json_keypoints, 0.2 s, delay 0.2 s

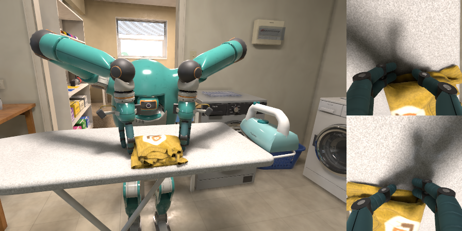R 527 -103 897, -1 3 -100, -98 -18 0, 30, tips 0 -24 145, 12 23 146, -12 23 147. L 538 77 897, 0 -4 -100, 95 -32 1, 30, tips 0 24 145, 12 -23 146, -12 -23 147. Camera 1114 -94 1165, -94 22 -28, 22 98 2
{"right": {"points": [527.3, -106.6, 1016.5, 551.2, -98.1, 896.5, 501.9, -107.3, 896.5], "thumb": [0.0, -24.2, 145.4], "index": [11.5, 23.0, 146.4], "middle": [-11.5, 23.2, 146.5]}, "left": {"points": [538.0, 82.3, 1016.5, 561.7, 69.3, 896.9, 514.4, 85.1, 896.3], "thumb": [0.0, 23.9, 145.3], "index": [11.5, -23.3, 146.2], "middle": [-11.5, -23.0, 146.5]}}

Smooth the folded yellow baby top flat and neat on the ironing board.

{"right": {"points": [527.9, -99.3, 1016.5, 551.9, -90.6, 896.6, 502.3, -99.9, 896.6], "thumb": [0.0, -24.3, 145.4], "index": [11.5, 23.2, 146.5], "middle": [-11.5, 23.3, 146.5]}, "left": {"points": [537.3, 75.1, 1015.9, 561.2, 61.9, 896.4, 513.6, 77.8, 895.7], "thumb": [0.0, 24.0, 145.3], "index": [11.5, -23.3, 147.1], "middle": [-11.5, -23.1, 146.5]}}
